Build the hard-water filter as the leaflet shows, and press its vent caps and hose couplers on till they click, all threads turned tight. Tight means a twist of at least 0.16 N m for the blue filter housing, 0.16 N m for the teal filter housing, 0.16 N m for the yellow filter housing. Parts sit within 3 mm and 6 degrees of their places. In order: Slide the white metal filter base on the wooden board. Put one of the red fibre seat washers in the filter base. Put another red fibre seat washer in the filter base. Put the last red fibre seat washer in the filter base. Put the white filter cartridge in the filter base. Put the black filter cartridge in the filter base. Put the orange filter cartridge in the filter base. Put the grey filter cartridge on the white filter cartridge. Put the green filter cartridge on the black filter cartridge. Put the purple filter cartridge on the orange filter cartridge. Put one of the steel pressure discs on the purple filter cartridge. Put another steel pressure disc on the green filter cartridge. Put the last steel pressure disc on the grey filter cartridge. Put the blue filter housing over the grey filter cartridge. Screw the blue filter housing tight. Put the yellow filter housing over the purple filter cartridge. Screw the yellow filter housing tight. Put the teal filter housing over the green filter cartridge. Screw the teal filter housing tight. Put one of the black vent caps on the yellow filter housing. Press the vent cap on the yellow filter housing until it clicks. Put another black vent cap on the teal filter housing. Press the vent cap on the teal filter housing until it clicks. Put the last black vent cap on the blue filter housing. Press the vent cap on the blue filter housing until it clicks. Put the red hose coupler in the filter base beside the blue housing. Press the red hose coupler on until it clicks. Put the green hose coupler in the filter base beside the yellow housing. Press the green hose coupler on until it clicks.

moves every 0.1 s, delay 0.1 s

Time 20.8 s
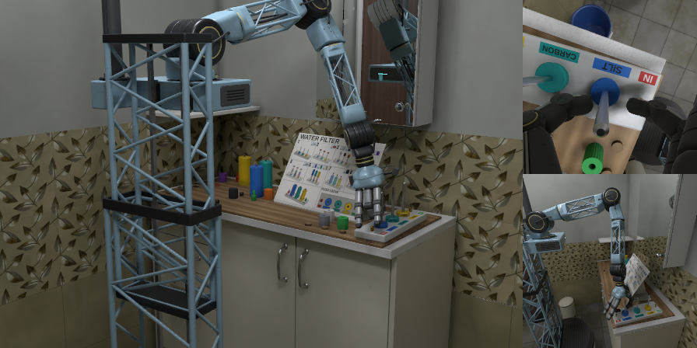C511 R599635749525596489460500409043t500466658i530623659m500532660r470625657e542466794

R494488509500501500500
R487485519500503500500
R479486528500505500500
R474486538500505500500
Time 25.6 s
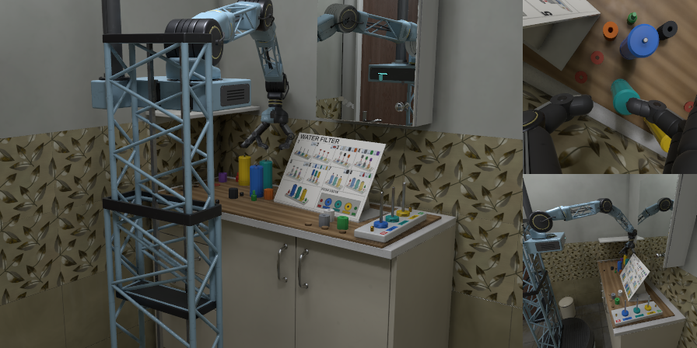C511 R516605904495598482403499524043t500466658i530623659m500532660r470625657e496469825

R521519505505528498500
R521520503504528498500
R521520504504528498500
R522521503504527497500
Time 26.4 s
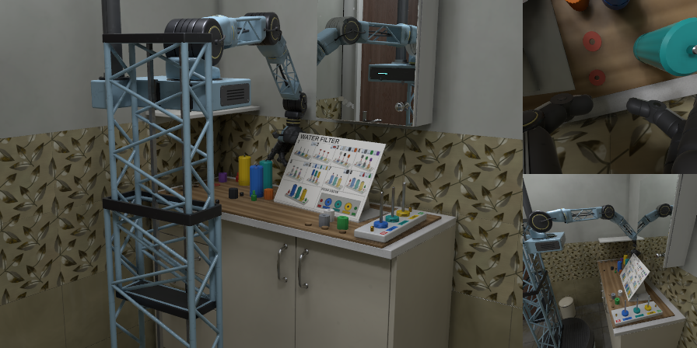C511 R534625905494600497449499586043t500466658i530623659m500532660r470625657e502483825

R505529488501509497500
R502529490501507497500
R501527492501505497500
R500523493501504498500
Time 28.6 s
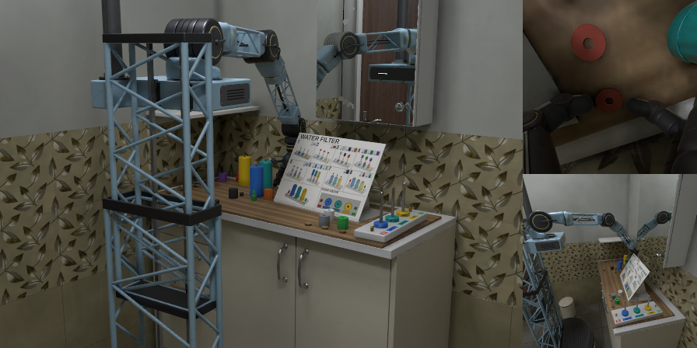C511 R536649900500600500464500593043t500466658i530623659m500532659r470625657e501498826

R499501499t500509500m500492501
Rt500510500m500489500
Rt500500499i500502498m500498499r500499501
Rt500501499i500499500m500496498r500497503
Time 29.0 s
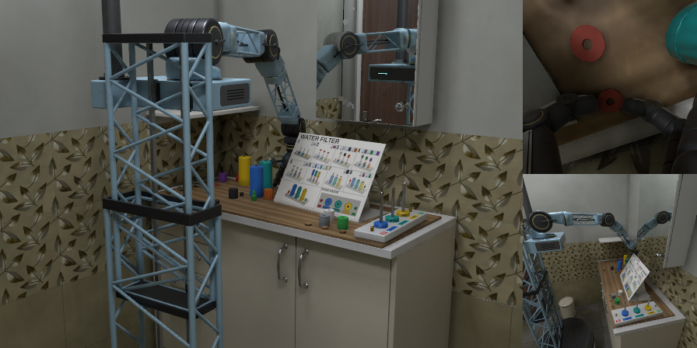C511 R536649900500600500464500593030t500473658i530622659m500527660r470625657e501498826

Ri500496503r500494505
Ri500496503r500493506
Rt500503499i500497503m500496499
Ri500496503m500495499r500494505
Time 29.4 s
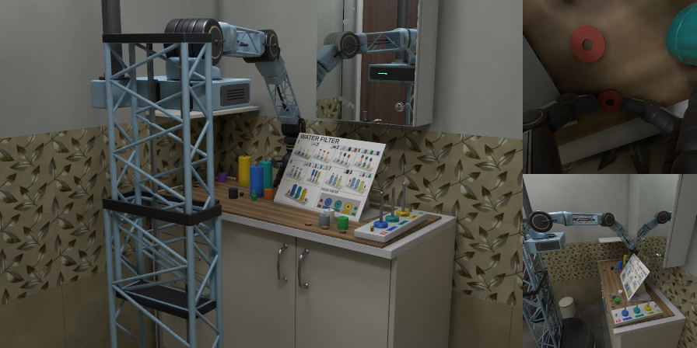C511 R536649900500600501464499593030t500473658i530618663m500525659r470619662e501498826

R500500499t500504498i500495504m500494498r500495504
R500494499499500500500t500505498i500493505m500493498r500495504
R499486499i500492506r500495503
R499475501500501500500i500493505r500496503
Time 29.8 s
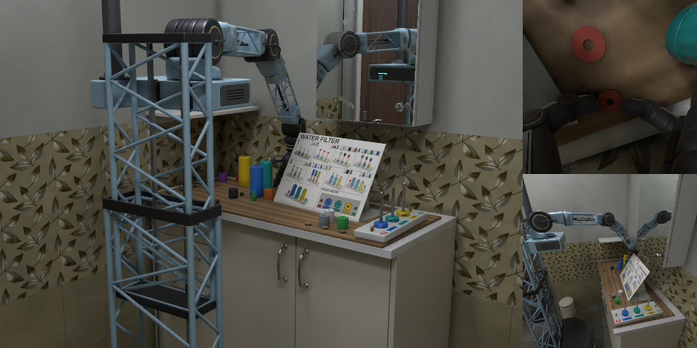C511 R536648900500600501464499593029t500473658i530616664m500525660r470613667e501497825

R497468502500501501500i500493505m500492497r500497502
R496465503500501501500r500495503
R495466503499502502500i500497502r500498501
R492467504499503502500i500500499r500497501
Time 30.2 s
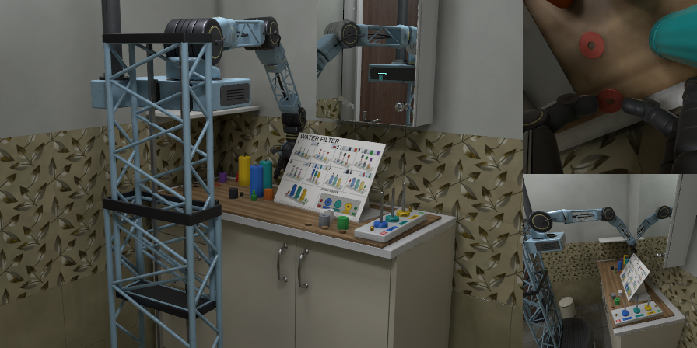C511 R535636900499600501465499594029t500473658i530608671m500525660r470608670e501485825

R490469505500503501500r500496502e490474500
R486469506500502501500r500495503
R482467505500503501500r500494503
R479463500500505500500
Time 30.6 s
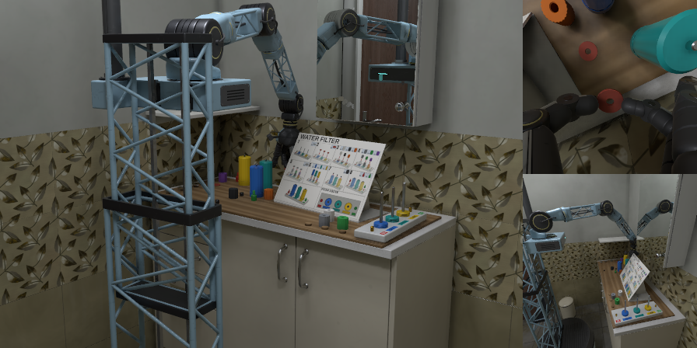C511 R530623902497600501469498595029t500473658i530602674m500525660r470603673e498474825

R479460492500507500500
R485460477501509500500r500497501
R492463463501510500500r500496501
R498466454500511500500
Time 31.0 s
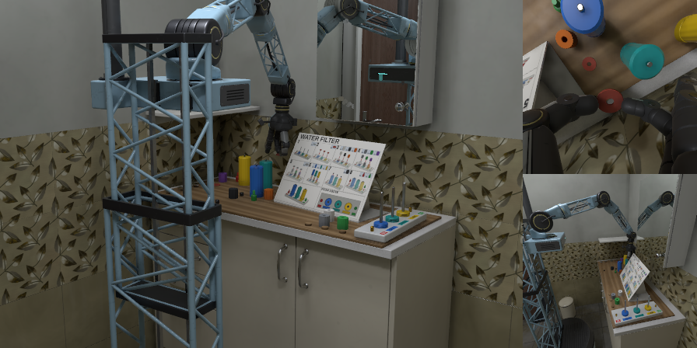C511 R522607899497600503478496598029t500473658i530602674m500525660r470598675e492455822

R499467453500511500500
R498469453500511500500
R499470452500511500500
R501471450499511500500
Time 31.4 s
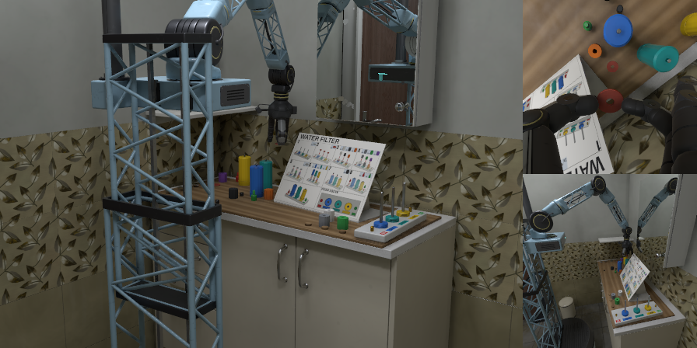C511 R521593879499600505494495600029t500473658i530602674m500525660r470595676e490432812

R504473450499511500500e493462475
R511479450499513500500
R518485450499516500500
R528491452499518500500
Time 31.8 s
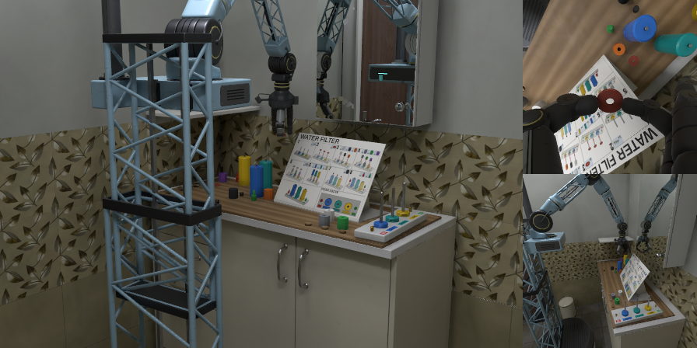C511 R523581858500600506512494599029t500473658i530602674m500525660r470595676e488416801

R533496454499518500500
R537499457499518500500
R538499458499518501500
R540498459499519501500
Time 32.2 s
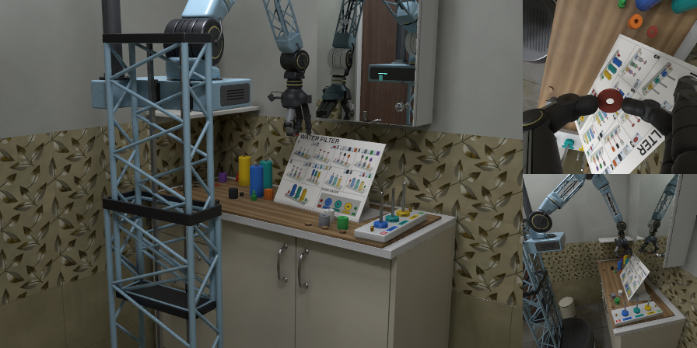C511 R536579839502600506537494593029t500473658i530602674m500525660r470595676e495410793

R540499459499519500500
R540499460499519500500
R540499460500518500500e519500487
R540499460500518500500e519501487
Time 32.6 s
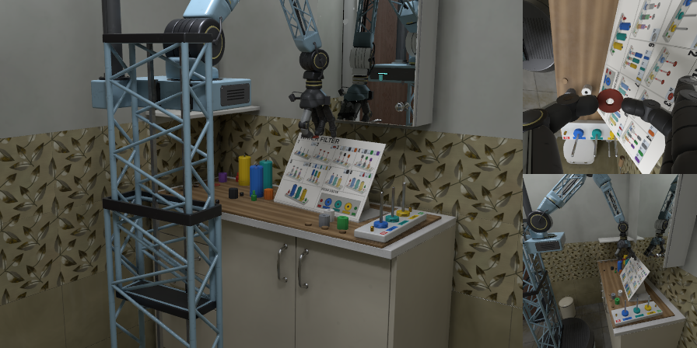C511 R553578821502600504562495579029t500473658i530602674m500525660r470595676e504409786

R540500460499519500500
R540500461499519500500
R541501461500518500500
R542502461500518500500
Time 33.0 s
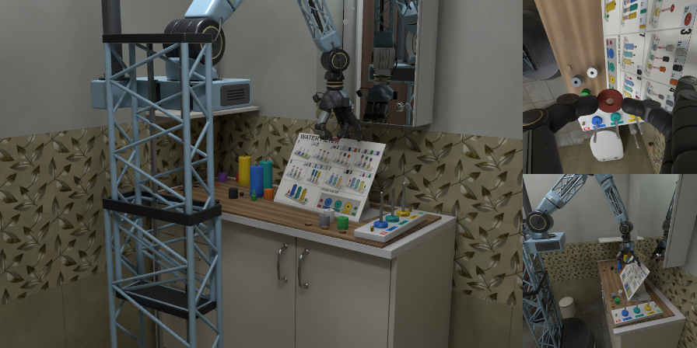C511 R570578804503600503581496559029t500473658i530602674m500525660r470595676e513410780

R543504462500518500500
R543511469499517500500
R545518476499516500500
R546525485499514500500e529534506
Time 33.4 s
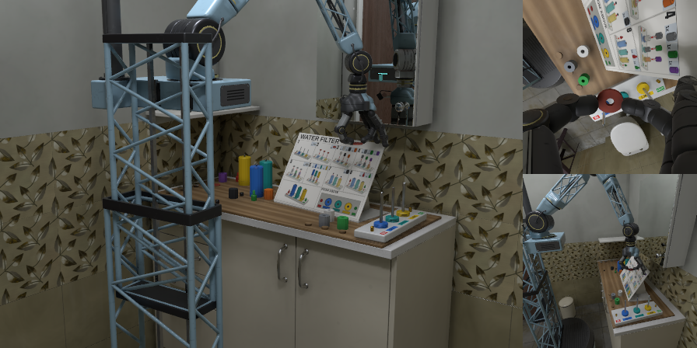C511 R588581789503600503593496536029t500473658i530602674m500525660r470595676e524415775

R547529492500512501500e530540509
R546532496499511501500e530545509
R545534499499510501500e529546507
R543534498500510500500e527547505
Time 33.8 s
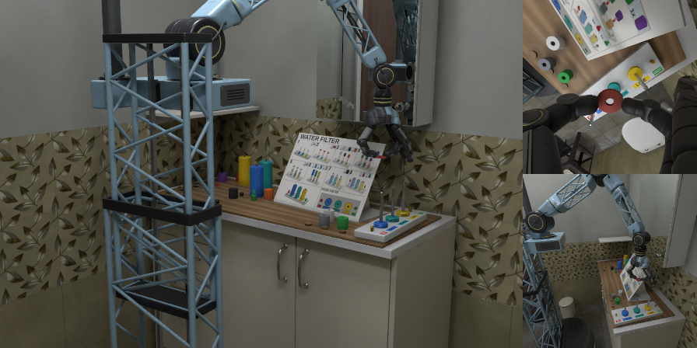C511 R608592784501600501599499517029t500473658i530602674m500525660r470595676e537431779

R540532499500509500500e524545503
R531528500500507500500
R521522500500505499500
R510512500
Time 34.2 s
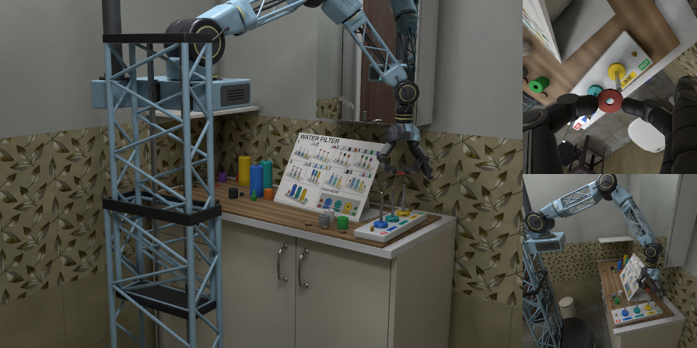C511 R625606784499600500600501504029t500473658i530602674m500525660r470595676e548451780

hold
hold
hold
R500507500
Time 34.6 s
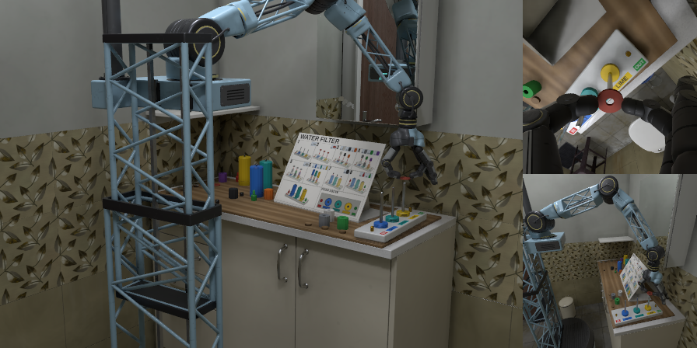C511 R627609783500600500600500502029t500473658i530602674m500525660r470595676e549454780

R500513500
R499516500
R499516500
R499522500
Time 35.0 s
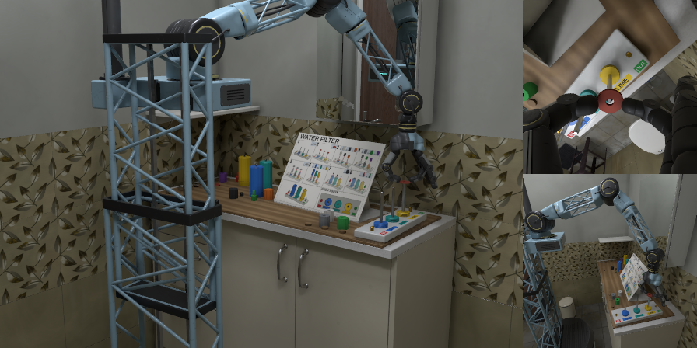C511 R627613784500600500600500502029t500473658i530602674m500525660r470595676e551457780

R500529500t500505498m500493497
R500534500
R500535500
R500533500
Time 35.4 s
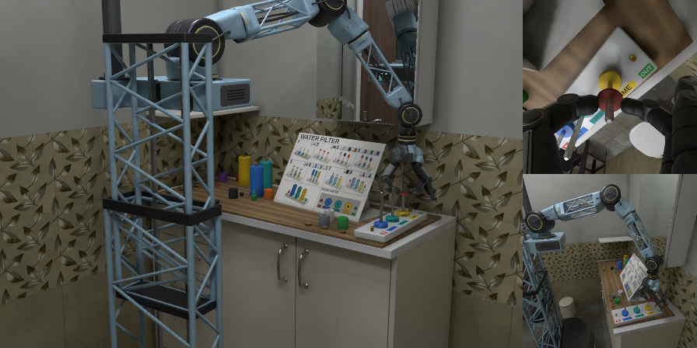C511 R627625784500600500600500502027t500474658i530602674m500524659r470595676e554466780

R499529500
R500521500
R500513500
R500505500
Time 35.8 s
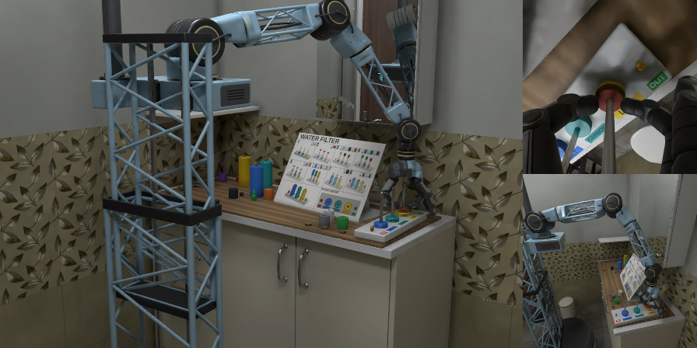C511 R627637784500600500600500502027t500474658i530602674m500524659r470595676e556476780

R500501500
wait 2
R500501500t500503499i500503498m500496499
R500502500t500499500i500501500m500499500
Rm500501500
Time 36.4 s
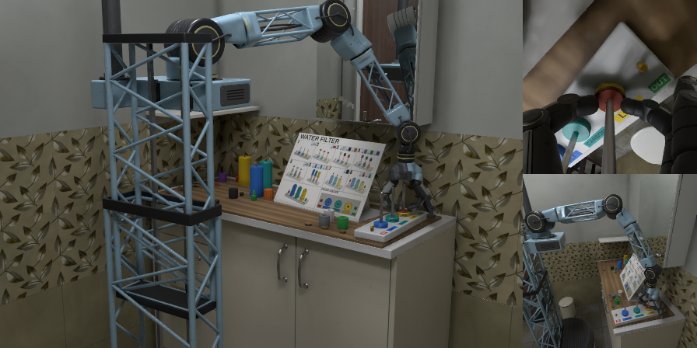C511 R627638784500600500600500502027t500474658i530601675m500524659r470595676e557478779

Rt500499500
Rt500499500m500502500
Rt500498500m500502500r500502499
Rt500493500i500505497m500506500r500507497
Rt500491501i500513491m500509501r500518490
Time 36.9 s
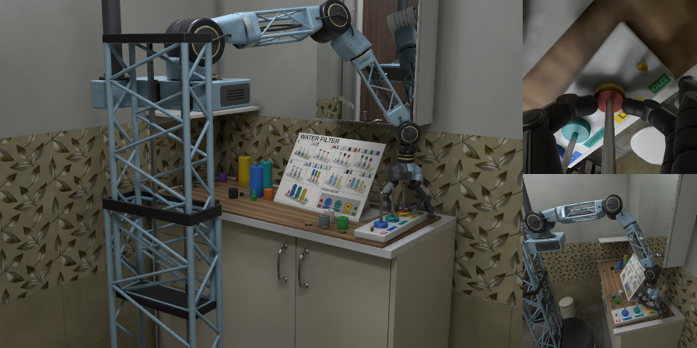C511 R627639784500600500600500502030t500472657i530602674m500526659r470596675e557478779

Rt500491501i500515489m500509501r500520488
Ri500510493m500504501r500519488
R499498500t500499500i500511491m500500501r500513491
R498493498t500502500i500508493m500498500r500508494e497494503
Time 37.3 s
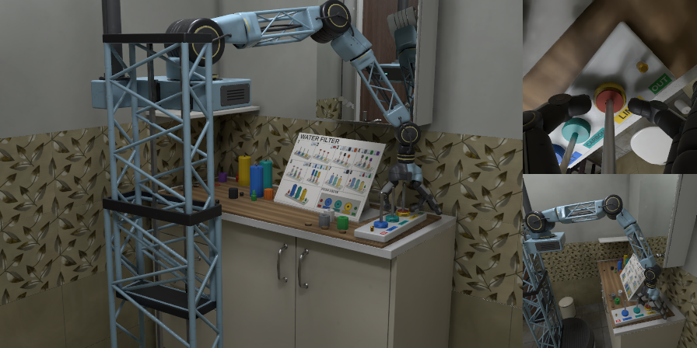C511 R627639784500600500600500502047t500463658i530617664m500534660r470619662e557478779

R496486495500501500500
R489476490501503500500i500503497
R481469485502505500500r500501499
R473463485502506499500i500501499
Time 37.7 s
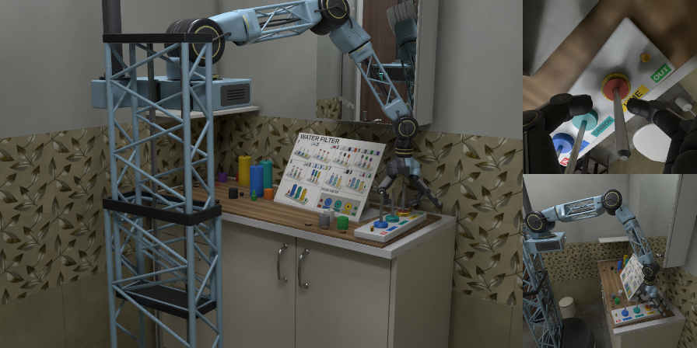C511 R624632781501600501600499499044t500465658i530624658m500532660r470623658e555471779

R466462489501506499500
R460463500501506500500r500502498
R457466509500506500500
R456470518499505500500
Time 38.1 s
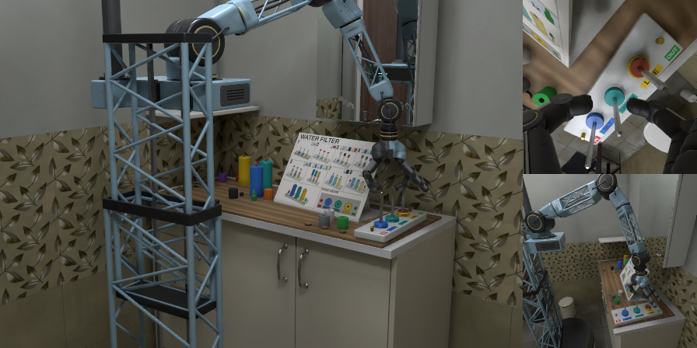C511 R609616778503600504599497490043t500466658i530624657m500532660r470623659e550449776

R455473523499505500500r500503497
R455476525499505500500e461472524
R455477525499505500500
R455478526498504500500
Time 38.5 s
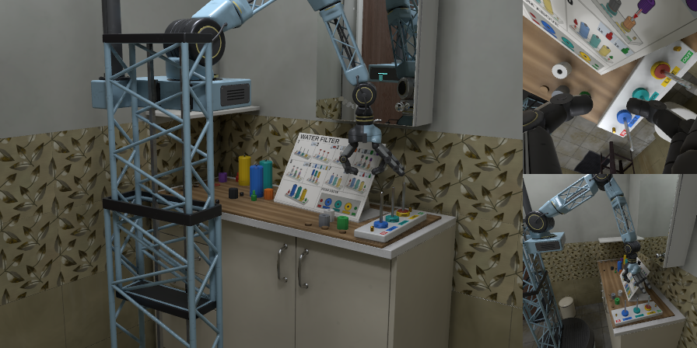C511 R590605787505600503598496483043t500466658i530624657m500532660r470623659e536434782

R456478527498504500500
R458481531
R460483535499501500500
R462486539498500500500
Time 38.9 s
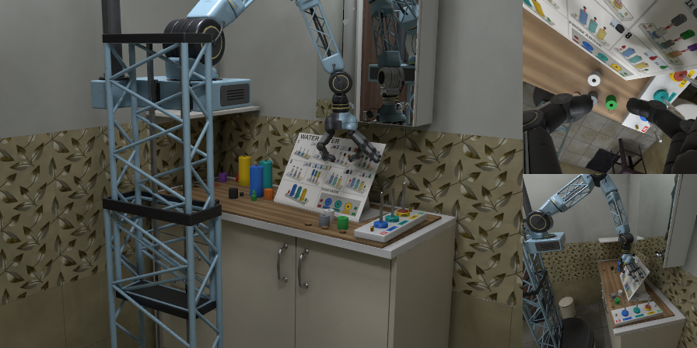C511 R572596799505600501597495478043t500466658i530624657m500532660r470622659e518425792

R464488542498499500500
R465488543498498500500
R467488543e449501524
R466489543499498500500e449502522
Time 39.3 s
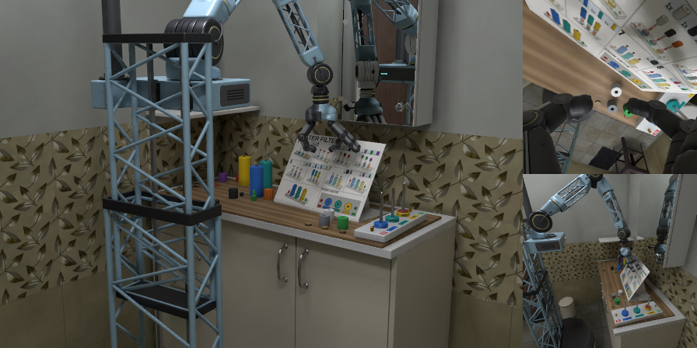C511 R557590817506600499598494479043t500466658i530624657m500532660r470622659e498422802

R465490543499498499500e452503518
R466489543498498499500e454503515
R467489543e456505513
R466489543499498500500
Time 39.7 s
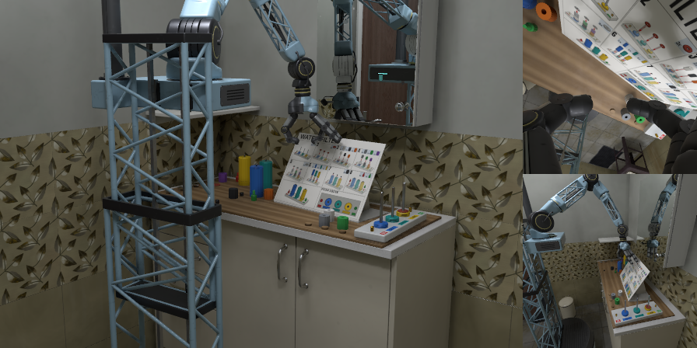C511 R542586835507600497598493482043t500466658i530624657m500532660r470622659e477423810

R466490543499498500500
R467490544499498500500
R468492544499498500500
R469493546499498499500
